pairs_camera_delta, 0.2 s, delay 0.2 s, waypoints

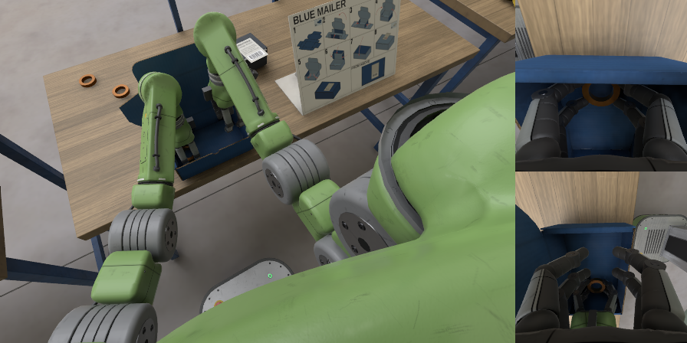R -82 -150 710, 0 46 89, 48 78 -40, 34, tips 18 -25 146, 18 25 147, -18 25 147, -18 -25 146. L -216 -60 770, 0 46 89, -47 -79 40, 42, tips 19 29 146, 18 -29 146, -18 -26 146, -18 27 146. Base. Camera 1479, 0 -46 -89

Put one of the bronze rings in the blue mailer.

R: position x=+0 y=+0 z=+0 rotation rx=+0.1 ry=-0.2 rz=+0.2 grip=-1 thumb thumb_x=+0 thumb_y=+0 thumb_z=+0 index index_x=+0 index_y=+0 index_z=+0 middle middle_x=+0 middle_y=+0 middle_z=+0 ring ring_x=+0 ring_y=+1 ring_z=+0 | L: position x=+0 y=+2 z=+1 rotation rx=+0.2 ry=-0.1 rz=+0.0 grip=-15 thumb thumb_x=+0 thumb_y=-13 thumb_z=-3 index index_x=+0 index_y=+21 index_z=-6 middle middle_x=+0 middle_y=+18 middle_z=-6 ring ring_x=+0 ring_y=-19 ring_z=-6 | base forward=+0 left=+0 turn_left=+0.0
